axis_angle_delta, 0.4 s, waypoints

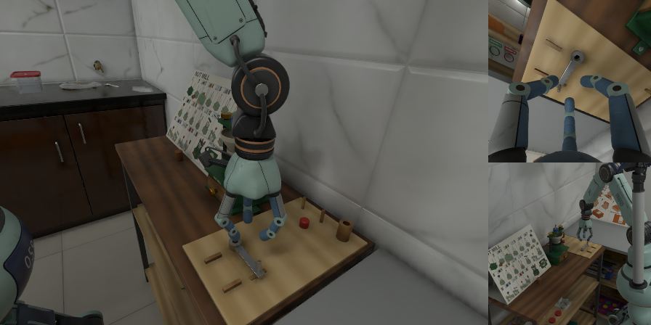R 406 -209 87, 0 1 -100, 100 0 0, 40, tips 0 -28 147, 24 14 146, -25 14 147. Base. Camera 196 -485 394, 51 73 -45, 83 -55 4

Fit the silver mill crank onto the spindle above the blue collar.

position: 0.3 -0.3 -5.6; rotation: -0.89 -0.45 -0.06 0.3; thumb: 0.0 0.0 0.0; index: 0.0 0.0 0.0; middle: 0.0 0.0 0.0
